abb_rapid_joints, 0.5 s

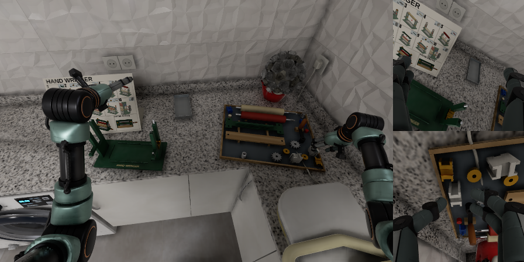R joints 31 35 59 32 -77 -95, 596 -546 109, 28 -6 -96, 22 98 0, 33, tips 0 -25 145, 12 25 147, -12 24 146. L joints 22 11 122 4 -83 126, 633 287 386, 87 7 -49, 29 -87 40, 126, tips 0 75 145, 12 -74 147, -12 -74 147. Torso joints 899. Base. Head 0 49. Camera 133 -1 757, 66 0 -75, 0 -100 0
T_ROB_R: MoveAbsJ [30.6,35.2,59.0,31.6,-77.4,-94.9], vmax, fine, tool0;
T_ROB_R: g_MoveTo 32.6;
T_ROB_R: Set_thumb [0.0,-25.4,145.2];
T_ROB_R: Set_index [11.5,24.6,146.9];
T_ROB_R: Set_middle [-11.5,24.0,146.5];
T_ROB_L: MoveAbsJ [21.8,10.6,122.1,4.1,-83.0,125.5], vmax, fine, tool0;
T_ROB_L: g_MoveTo 126.1;
T_ROB_L: Set_thumb [0.0,75.1,145.4];
T_ROB_L: Set_index [11.5,-74.1,146.5];
T_ROB_L: Set_middle [-11.5,-74.1,146.5];
Set_torso [898.5];
Set_base [0.0,0.0,0.0];
Set_head [0.0,48.7];

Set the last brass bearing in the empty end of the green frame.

T_ROB_R: MoveAbsJ [27.4,37.0,58.6,33.4,-77.1,-94.2], vmax, fine, tool0;
T_ROB_R: g_MoveTo 32.8;
T_ROB_R: Set_thumb [0.0,-25.5,145.2];
T_ROB_R: Set_index [11.5,23.6,146.9];
T_ROB_R: Set_middle [-11.5,23.8,146.5];
T_ROB_L: MoveAbsJ [21.7,10.8,122.0,4.3,-82.9,125.6], vmax, fine, tool0;
Set_head [-0.1,48.7];
